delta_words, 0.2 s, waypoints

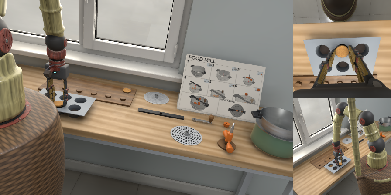R -328 608 1022, 0 100 -1, -99 0 13, 48. Base. Camera 668, 6 47 88, 99 -13 0

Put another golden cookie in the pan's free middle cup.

R down 2 away 1 tipaway 0 close 2 B500500500
